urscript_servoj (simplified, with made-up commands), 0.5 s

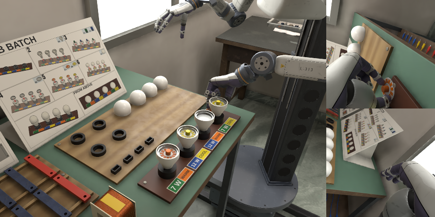R joints 10 30 -31 133 15 -67 22, 464 -83 988, 30 16 -94, 83 44 34, 96, tips 15 -12 123, 21 106 124, 4 106 125, -13 107 122, -28 104 102. L joints -41 41 -6 135 8 -40 -19, 319 264 845, 37 32 -87, -65 76 0, 10, tips 15 -29 124, 15 -65 125, 6 -44 72, -10 -40 65, -21 -39 59. Torso joints 781. Base. Camera 489 1061 1358, 0 -84 -55, -100 -1 1
right: servoj([0.1738, 0.5292, -0.5495, 2.3261, 0.2705, -1.1708, 0.3767])
right: rq_move(0)
right: set_thumb([0.015, -0.012, 0.123])
right: set_index([0.021, 0.106, 0.124])
right: set_middle([0.004, 0.106, 0.125])
right: set_ring([-0.013, 0.107, 0.122])
right: set_little([-0.028, 0.104, 0.102])
left: servoj([-0.7230, 0.7187, -0.1042, 2.3504, 0.1463, -0.7024, -0.3319])
left: rq_move(227)
left: set_thumb([0.015, -0.029, 0.124])
left: set_index([0.015, -0.065, 0.125])
left: set_middle([0.006, -0.044, 0.072])
left: set_ring([-0.010, -0.040, 0.065])
left: set_little([-0.021, -0.039, 0.059])
set_torso([0.781])
set_base([0.000, 0.000, 0.0000])

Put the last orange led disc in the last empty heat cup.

left: servoj([-0.7172, 0.7162, -0.1084, 2.3504, 0.1446, -0.7070, -0.3326])
left: rq_move(251)
left: set_thumb([0.015, -0.035, 0.124])
left: set_index([0.016, -0.057, 0.126])
left: set_middle([0.006, -0.043, 0.074])
left: set_ring([-0.010, -0.040, 0.066])
left: set_little([-0.021, -0.039, 0.060])
